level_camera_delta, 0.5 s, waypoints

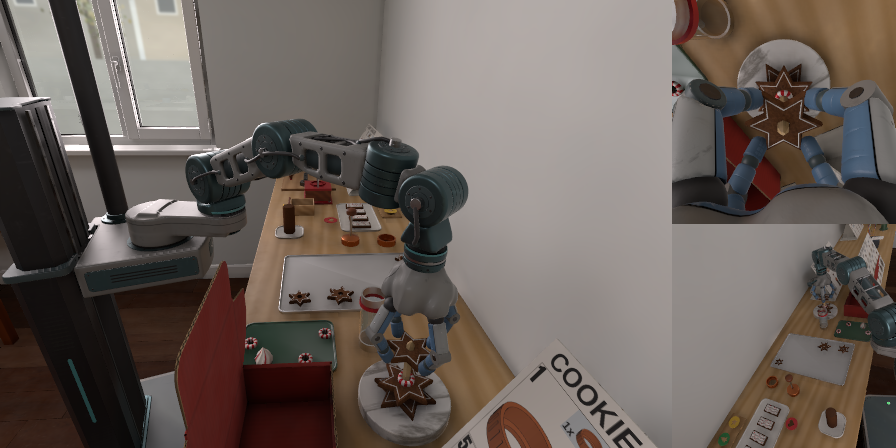R 130 412 426, 0 100 0, 34 0 -94, 63, tips 0 -41 157, 41 0 157, 0 40 157, -41 0 157. Base. Camera 540, 1 42 91, 100 -2 0

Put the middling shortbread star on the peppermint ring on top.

R500551500500500500485t500502500i496500498m500495499r504500499 B500500500
